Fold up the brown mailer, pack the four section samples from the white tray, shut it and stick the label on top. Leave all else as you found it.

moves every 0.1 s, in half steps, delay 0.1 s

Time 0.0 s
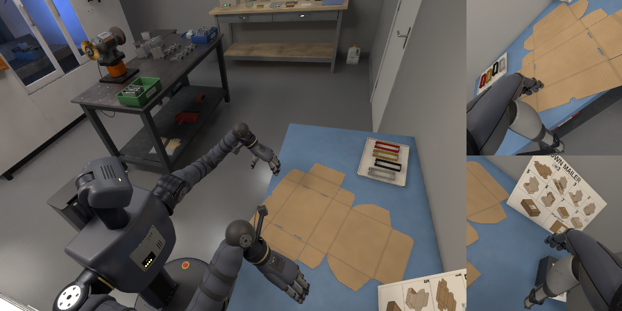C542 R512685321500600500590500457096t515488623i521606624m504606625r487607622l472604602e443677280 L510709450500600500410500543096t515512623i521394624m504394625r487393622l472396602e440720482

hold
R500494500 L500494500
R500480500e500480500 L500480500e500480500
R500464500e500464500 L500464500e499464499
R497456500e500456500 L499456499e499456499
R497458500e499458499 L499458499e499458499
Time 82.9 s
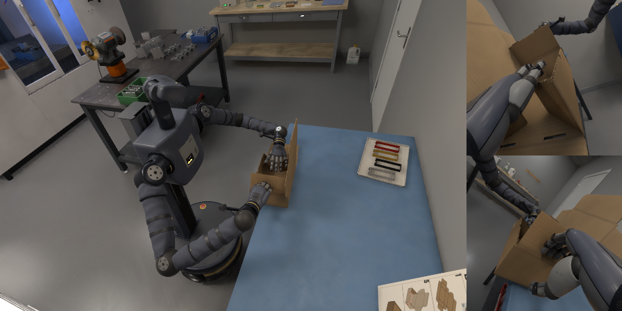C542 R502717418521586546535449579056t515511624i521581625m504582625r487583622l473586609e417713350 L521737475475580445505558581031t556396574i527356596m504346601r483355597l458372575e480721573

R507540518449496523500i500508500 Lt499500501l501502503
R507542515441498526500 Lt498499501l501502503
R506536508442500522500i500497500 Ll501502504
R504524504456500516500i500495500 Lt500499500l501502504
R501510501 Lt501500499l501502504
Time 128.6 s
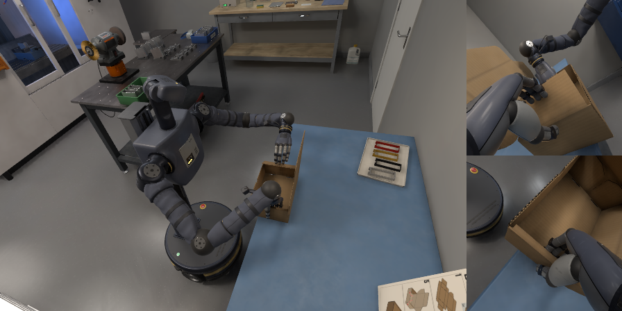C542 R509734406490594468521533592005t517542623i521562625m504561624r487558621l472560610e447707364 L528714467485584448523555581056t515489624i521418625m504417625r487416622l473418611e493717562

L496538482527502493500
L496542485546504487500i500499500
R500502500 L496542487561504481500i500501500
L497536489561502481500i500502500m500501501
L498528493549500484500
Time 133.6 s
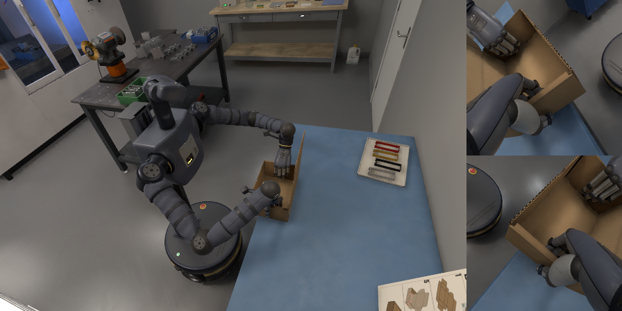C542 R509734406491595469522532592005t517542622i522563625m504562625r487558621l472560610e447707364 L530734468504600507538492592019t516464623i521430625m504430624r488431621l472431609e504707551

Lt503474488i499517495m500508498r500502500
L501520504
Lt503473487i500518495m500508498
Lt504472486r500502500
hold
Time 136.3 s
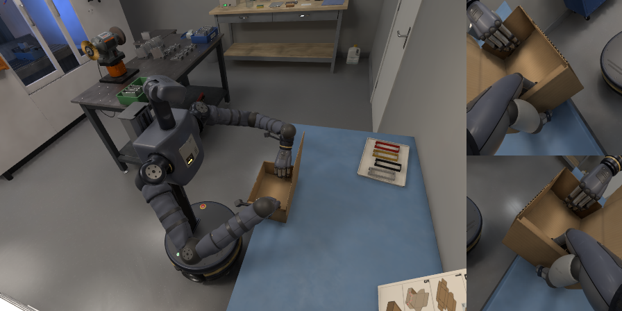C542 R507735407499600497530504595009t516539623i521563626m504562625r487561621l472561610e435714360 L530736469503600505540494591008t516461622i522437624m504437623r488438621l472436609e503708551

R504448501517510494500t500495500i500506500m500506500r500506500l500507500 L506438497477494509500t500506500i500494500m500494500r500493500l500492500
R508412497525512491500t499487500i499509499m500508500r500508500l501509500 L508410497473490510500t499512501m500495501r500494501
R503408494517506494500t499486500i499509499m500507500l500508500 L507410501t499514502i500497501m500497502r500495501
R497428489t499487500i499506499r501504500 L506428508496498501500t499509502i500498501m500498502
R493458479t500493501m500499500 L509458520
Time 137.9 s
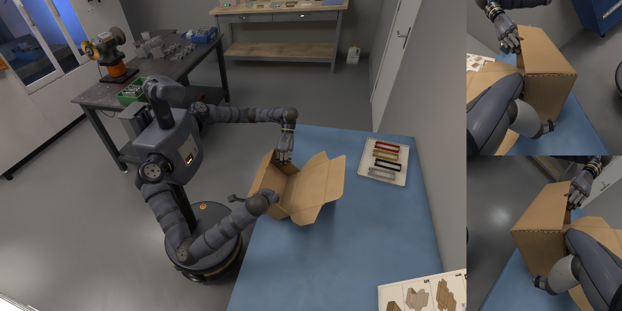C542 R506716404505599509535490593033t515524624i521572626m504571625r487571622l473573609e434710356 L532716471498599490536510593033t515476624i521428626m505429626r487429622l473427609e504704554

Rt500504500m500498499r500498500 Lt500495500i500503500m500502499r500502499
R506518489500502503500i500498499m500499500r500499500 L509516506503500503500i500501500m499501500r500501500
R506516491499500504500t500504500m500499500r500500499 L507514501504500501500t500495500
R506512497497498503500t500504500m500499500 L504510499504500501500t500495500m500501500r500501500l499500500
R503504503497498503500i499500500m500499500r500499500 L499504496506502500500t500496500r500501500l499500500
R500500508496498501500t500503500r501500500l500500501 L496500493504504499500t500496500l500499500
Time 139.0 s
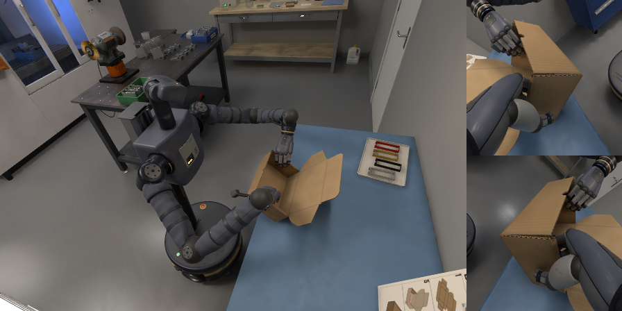C542 R507716406501600502532498595025t515532624i520573625m504571625r488572622l473573610e438708358 L531716469499600498539502592021t515464625i521429626m504429626r487429622l473427609e506702551

R500498506t500505498i500496499m500498499r500499500 L496498496t500496500
R500498506t500509497i500494499m500497499 L497498497t500496500
R500498503t500511497i500494499r500498500 Lt500496500
Rt501510497 L499500499t500496498i500503499m500502499r500501500
Rm500499500 Lt501492496i500505499m500503499r500502499
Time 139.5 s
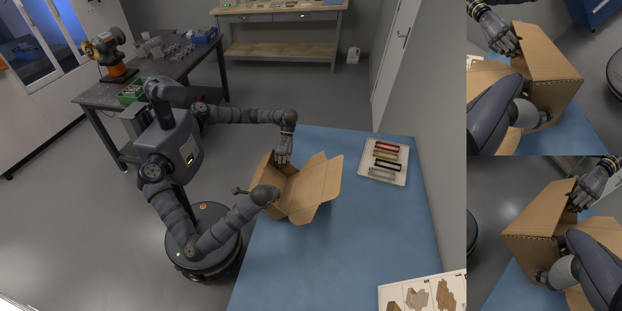C542 R507716407500600500531500595020t515534623i521570625m504568625r487571622l473573610e440707359 L530716468500600500540500592017t515461625i521429625m504429625r487429622l473427609e506701549

Rr500498500 Lt501489495i500506499m500503499
Lr500502500
hold
Rr500499500
R496502504r500499500 L496502499r500501500
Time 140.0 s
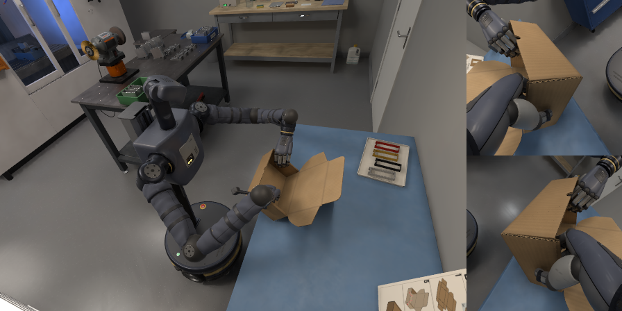C542 R507716407500600500531500595020t515534623i521569625m504567625r487569622l473573610e440707359 L530716468500600500540500592010t515458623i521435624m504432624r487431622l473427609e506701550

R487506507t501509498 L486506503r500502500
R479510510r500499500 L476510505
R473514513r500499500 L472512506
R473516513500500500500t501509497 L470514507r500502500e489504523
R475516512r500499500 L472514506
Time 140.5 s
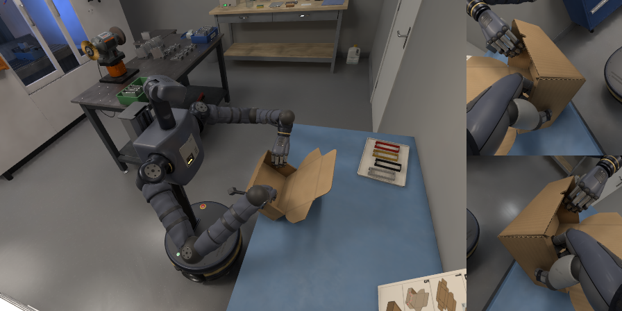C542 R502718409500600500531500595019t516534624i521569625m504567625r487567622l473573610e436709357 L526718470500600500540500592010t515458623i521435624m504432624r487434622l473427609e504703554

R476516513r500499500 L475516506
R480516512 L479516505r500502500
R487518507r500499500 L486516503
R501520501r500499500 L500516497
R514520497 L513518493
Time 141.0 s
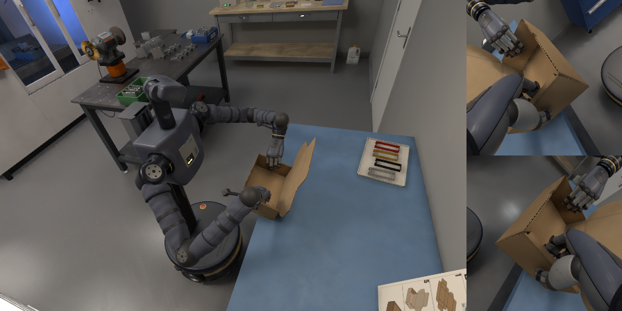C542 R497722411500600500531500595019t516534623i521569625m504567625r487566621l473573610e432712356 L521723472500600500540500592009t515458623i521435624m504432624r488436622l473427609e502705557

R523520494r500499500 L520518488r500499500
R530518493 L527516487
R535516490 L532514484
R538514490 L535514484500502500500
R538512490 L535512484r500501500
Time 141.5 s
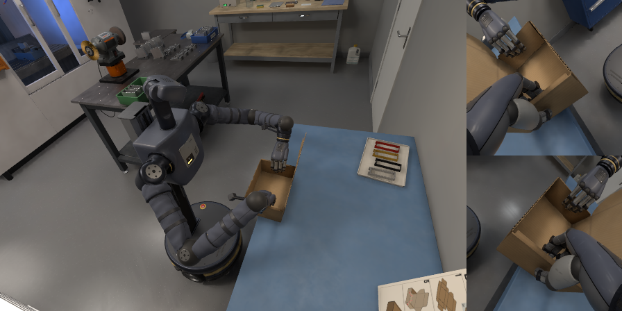C542 R505727408500600500531500595019t516534623i521569625m504568625r487565621l473573610e435712359 L528727469500600500540500592009t515458623i521435624m504432624r488435622l473427609e503706552

R531508491 L529506484
R515506496m500499500 L515502490
hold
R503504503t500508498 Lr500499500
hold
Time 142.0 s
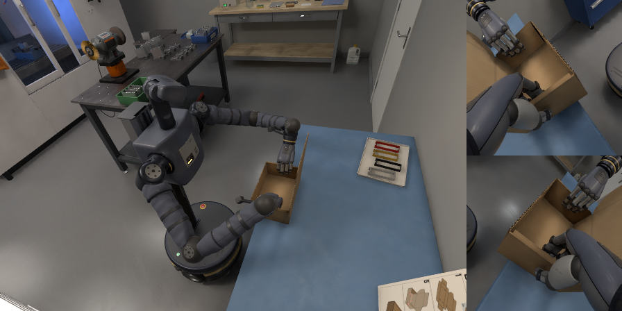C542 R510728406500600500531500595018t516535623i521568625m504567625r487565622l473573610e438712360 L533728468500600500541500591009t515458623i521435624m504432624r488436622l473427609e505706549

R501504501t500511497i499498500 Lt501489496i499502499m500501500
R499506501t500512496m500498499 L497502497t501488495i499503499r500501500
R497508500t500513496i500497499r500498499
R496510499i500496499m500497499 Lm500501500
R494512497 L497502497
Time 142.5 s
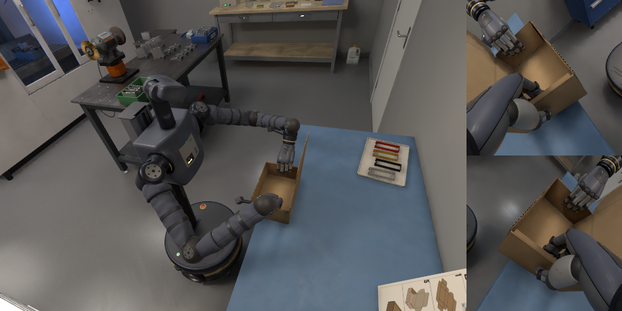C542 R509728406500600500531500595014t516537623i521567624m504566624r487564621l473573610e437712360 L533728468500600500541500591008t515457623i520436624m504433624r488436622l473427609e505706549

R494512500
R496512501m500498500 L496502496500502500500
R497512500499502501500
R497514500i500498500
R499514501499500501500 L497502497r500499500
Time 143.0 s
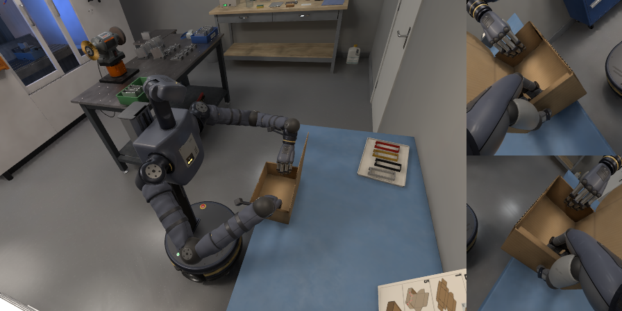C542 R508730405500600499532501595009t515541622i520565624m504564624r487563621l473573610e435713359 L533729468500600500541500591007t515457623i520436624m504434624r488436622l473427609e505706549

R500514503496498501500i500498500m500498499
R500514503
R500516503496500501500t501507498 Lr500501500
R500518503
R500518503499500501500
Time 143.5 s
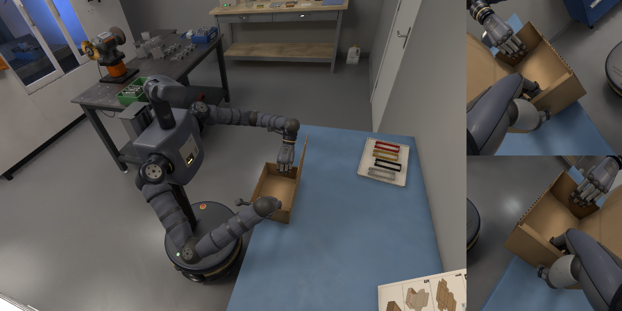C542 R508733405499600496532504595007t515541622i520563624m504563623r487563621l473573610e435713359 L533729468500600500541500591007t515457623i520436624m504434624r488436622l473427609e505706550

R500520503497500503500i500498500
R501520504496500501500 Lr500499500
R501516504m500498500
R500512503t501508498
R500508503i500498499m500500501 Lr500501499
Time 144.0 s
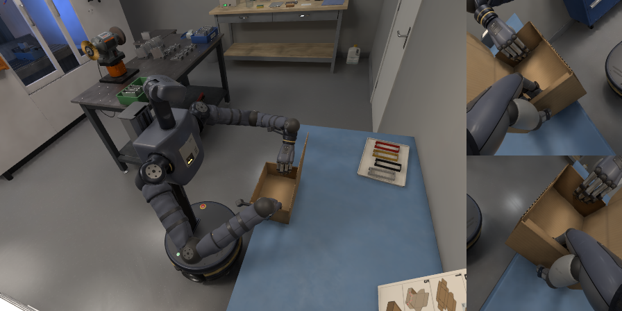C542 R508737405498600494531507595006t516541622i520562624m504562623r487563621l473573610e435714360 L533729468500600500541500591007t515457623i520436624m504434624r488436622l473427609e505706550

R500506503499500501500t501509497
Rt501510497 Lt501489496
Rm500499500
Ri500498500
hold
Rt500506498 Lt502483493i500506498m500502499r500501500l500501500
Rt500501500i500500499m500500499 L497502494506500497500t504472485i500512496m500505498r500503499l500502500
Rt500499500i500501500m500501500r500501500l500501500 L497502494510500496500t505469482i500515495m500506497
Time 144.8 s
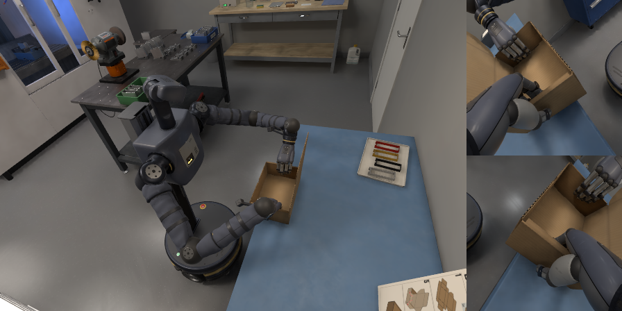C542 R508737405498600493532507595006t516541623i520562624m504562624r487563621l473573610e436714360 L533729468501600501541499591006t515456623i520436624m504435624r488437621l473428609e505705549

Rt500498500i500503500m500503500r500503500l500503500 L496502493514500494500t505469482m500505498r500504499l500502500
Rt500498499i500505500m500505500r500504500l500504500 L497502494514500494500i500516495
Rt500498499m500503500 L497504494514500494500l500502500
R500502500503500500500i500505500m500501500r500500501l500499500 L499504496511500497500
R500498497507500498500i500504501r500499500l500496500
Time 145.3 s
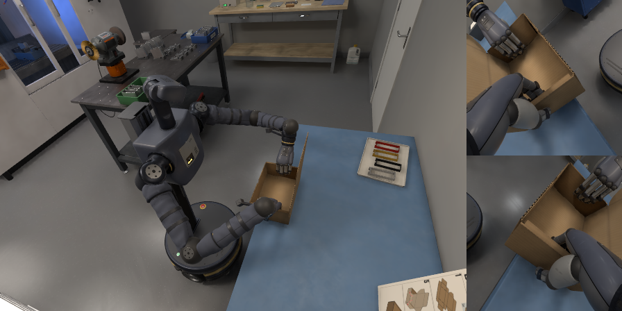C542 R508737405498600493531507595014t515536623i520565623m504566624r487567621l473577610e436714360 L533728468506599511541487591004t515455623i521436624m504436623r487437621l473430609e507703547

R500494494513500496500i500503501l500494500
R500488494518500493500i500501501m500499500l500494500 L499504499501500499500l500502500
R498482493525500491500t501501500i500497500m500498500
R500482492528500491500i500494500
R498484493531500491500t501502500m500497500
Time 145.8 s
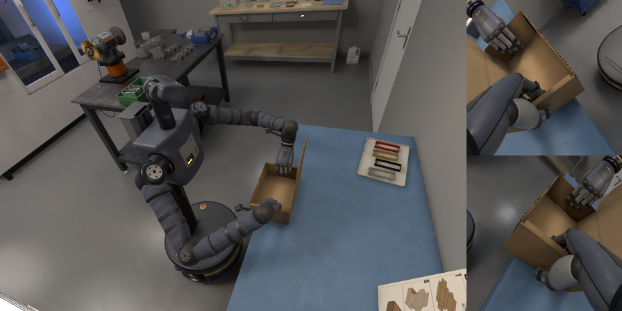C542 R508734405504599510531489594017t516535623i520568624m504567625r487566621l473570610e431717359 L532728467507599513540485590004t515455623i521436624m504436623r487437621l473433609e507703546

R498486493532500490500t500502500i500495500 Ll500502500
R497488494534500488500i500495499
R499488496537500488500m500498499
R500490497538500490500t500503499i500496498m500499499
R501492499532500490500i500496498m500500499
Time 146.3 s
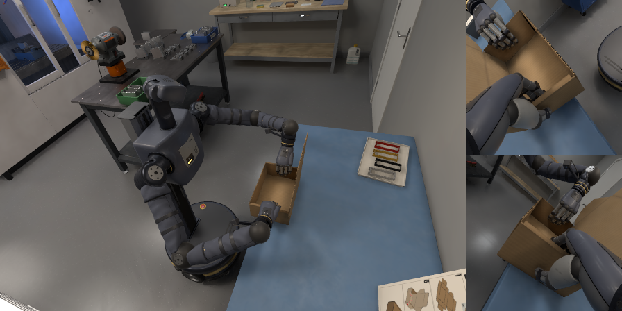C542 R508730405514590541528456585016t516534624i521564625m504564624r487566621l473570610e424724361 L532728467506599513540485590004t515455623i521436624m504436623r487437621l473434609e507703546

R501494499525500491500t500506498m500501500
Rt500508498i500496499l500499500
Rt500511497l500498500 L500506503
Rt500512497
R500498500503502500500t500514496l500497500
